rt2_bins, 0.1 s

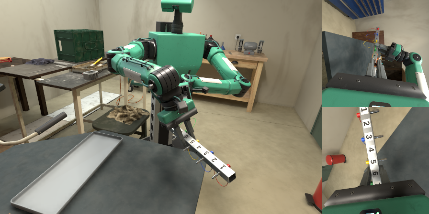R 838 -281 152, 20 37 -91, 16 -93 -34, 25. L 677 -215 182, 89 -40 -20, 6 -35 94, 9. Camera 1322 -560 501, -86 32 -40, 33 94 5

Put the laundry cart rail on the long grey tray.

0 128 128 128 128 128 128 255 132 129 128 128 128 128 255
